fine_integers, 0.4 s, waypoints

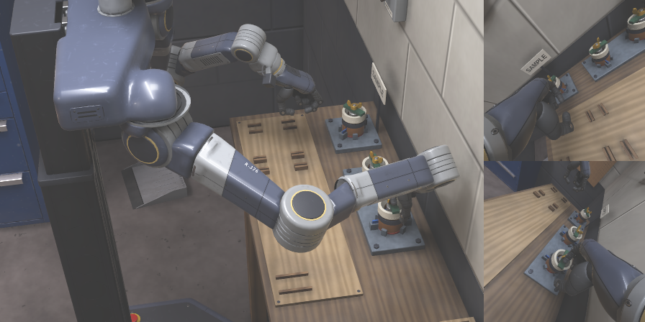R 565 -163 100, 0 0 -100, -9 100 0, 24, tips 15 19 125, 14 73 125, 7 43 74, -10 40 66, -21 39 60. L 419 180 120, 0 -1 -100, -100 -2 0, 12, tips 18 -28 106, 18 -66 108, 6 -43 74, -10 -40 66, -21 -39 59. Base. Camera 112 -1357 1299, 8 76 -64, 99 -14 -5
56531,-16325,10030,-1488,31342,12,2395,1505,1929,12466,1386,7347,12521,654,4302,7384,-988,4022,6610,-2111,3907,5970,41941,18005,12015,22366,-22028,81,1188,1755,-2780,10644,1762,-6596,10795,642,-4339,7422,-953,-4038,6594,-2129,-3915,5943,0,0,0

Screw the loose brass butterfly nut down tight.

56208,-14041,11724,-1924,31396,-31,1516,1505,2429,12466,1463,6639,12540,649,4313,7406,-994,4022,6648,-2102,3920,6005,41830,18022,12062,22367,-22022,99,1171,1753,-2777,10645,1745,-6564,10789,642,-4344,7437,-954,-4024,6565,-2075,-3922,5890,-39,-9,-4
